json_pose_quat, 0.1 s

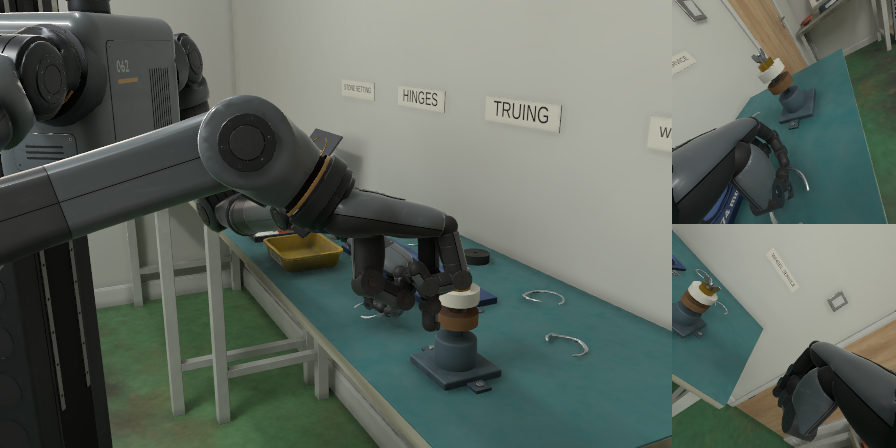R 576 -407 198, 34 -11 -93, 86 44 26, 0, tips 23 44 81, 24 48 124, 6 44 75, -13 40 67. L 506 -10 21, 8 -3 -100, -93 36 -9, 0, tips 17 -37 107, 24 -51 109, 6 -44 69, -13 -41 61. Camera 583 -932 433, -16 95 -27, 99 17 -1
{"right": {"position": [0.576, -0.407, 0.198], "rotation": [0.176, 0.527, 0.831, 0.043], "gripper": 0.000, "thumb": [0.023, 0.044, 0.081], "index": [0.024, 0.048, 0.124], "middle": [0.006, 0.044, 0.075], "ring": [-0.013, 0.040, 0.067]}, "left": {"position": [0.506, -0.010, 0.021], "rotation": [0.023, -0.565, 0.824, -0.037], "gripper": 0.000, "thumb": [0.017, -0.037, 0.107], "index": [0.024, -0.051, 0.109], "middle": [0.006, -0.044, 0.069], "ring": [-0.013, -0.041, 0.061]}}

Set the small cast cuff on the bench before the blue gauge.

{"right": {"position": [0.576, -0.407, 0.197], "thumb": [0.024, 0.044, 0.080], "index": [0.024, 0.047, 0.124], "ring": [-0.013, 0.041, 0.066]}, "left": {"position": [0.494, -0.011, 0.003], "rotation": [0.005, -0.587, 0.810, -0.002], "thumb": [0.018, -0.039, 0.106], "index": [0.024, -0.049, 0.107]}}
